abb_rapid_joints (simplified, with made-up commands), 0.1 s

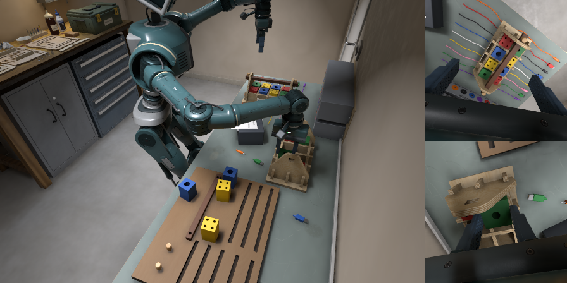R joints 75 55 -71 73 -100 94 126, 530 -410 966, 0 0 -100, -94 34 0, 43. L joints 110 28 -87 88 -72 103 -118, 468 110 1163, 0 0 -100, 0 100 0, 110. Torso joints 426. Base. Camera 322 -1100 1599, -6 76 -65, 100 5 -3
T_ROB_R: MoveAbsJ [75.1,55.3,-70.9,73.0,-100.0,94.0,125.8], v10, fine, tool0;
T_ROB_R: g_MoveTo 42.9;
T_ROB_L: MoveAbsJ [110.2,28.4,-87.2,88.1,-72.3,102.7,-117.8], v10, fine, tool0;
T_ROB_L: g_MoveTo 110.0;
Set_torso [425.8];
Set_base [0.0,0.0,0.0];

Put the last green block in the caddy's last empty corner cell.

T_ROB_R: MoveAbsJ [73.3,55.2,-71.3,72.7,-100.4,92.0,125.7], v100, fine, tool0;
T_ROB_R: g_MoveTo 33.3;
Set_base [-0.1,-0.2,0.0];
